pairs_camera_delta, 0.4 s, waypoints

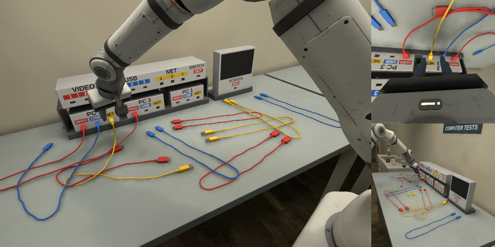R -246 -30 664, -29 51 81, -77 37 -51, 36. Camera 412, -5 -85 -53

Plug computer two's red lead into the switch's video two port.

position x=+4 y=+3 z=-6 rotation rx=-2.3 ry=-14.5 rz=-10.5 grip=+1
